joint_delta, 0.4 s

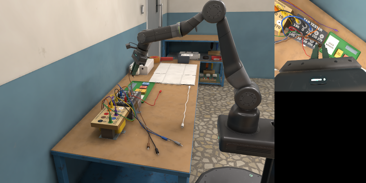R joints 4 32 70 4 55 -42, 667 -98 222, 38 3 -92, 55 -81 20, 11. Torso joints 322. Base. Camera 294 1139 628, 25 -89 -38, -96 -26 -3

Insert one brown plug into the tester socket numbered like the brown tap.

R513528526680337528489
